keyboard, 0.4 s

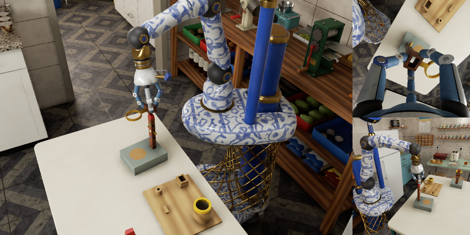R -96 751 1032, 13 97 -20, -82 -1 -57, 35, tips 0 -17 146, 26 14 147, -26 14 146. Base. Camera 995, 0 62 79, 100 0 0

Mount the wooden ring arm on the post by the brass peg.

> d3 f12 s2 i1 e1 j4 x15
